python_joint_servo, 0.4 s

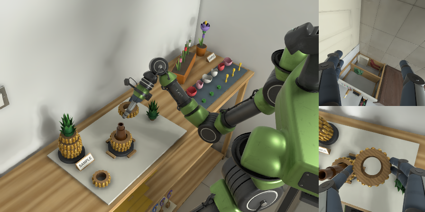R joints 4 27 105 -131 109 -85, 649 -162 945, 42 8 -90, 15 -99 -2, 82, tips 0 -51 145, 12 49 146, -12 48 147. L joints 41 37 78 -30 -115 -47, 532 686 871, 33 34 -88, -94 6 -33, 126, tips 0 75 145, 12 -74 147, -12 -74 147. Torso joints 518. Camera 109 805 1953, 29 -69 -67, -90 -44 7
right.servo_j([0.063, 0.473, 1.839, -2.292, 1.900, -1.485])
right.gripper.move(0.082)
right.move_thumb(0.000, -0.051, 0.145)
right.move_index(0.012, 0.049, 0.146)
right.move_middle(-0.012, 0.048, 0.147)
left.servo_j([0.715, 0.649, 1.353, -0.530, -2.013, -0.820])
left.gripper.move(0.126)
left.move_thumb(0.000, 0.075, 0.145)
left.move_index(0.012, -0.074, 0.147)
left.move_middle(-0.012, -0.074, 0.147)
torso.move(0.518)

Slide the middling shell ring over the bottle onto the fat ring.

right.servo_j([-0.143, 0.511, 1.954, -2.431, 1.875, -1.228])
right.gripper.move(0.067)
right.move_thumb(0.000, -0.036, 0.145)
right.move_index(0.012, 0.036, 0.146)
right.move_middle(-0.012, 0.035, 0.147)
